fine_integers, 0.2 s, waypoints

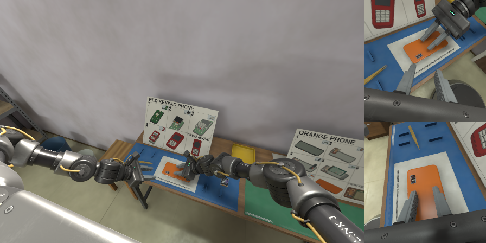R 491 176 25, 0 74 -67, 100 0 1, 30. L 396 270 105, 50 -50 -70, -71 -71 0, 37. Camera 124 25 775, 68 23 -70, 32 -95 0
49054,17575,2464,-17269,-17312,-7713,3041,39593,27013,10474,24503,-10187,10245,3730

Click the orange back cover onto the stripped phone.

48935,17358,1375,-17473,-17488,-7495,3042,39792,27076,10410,24503,-10173,10214,3730
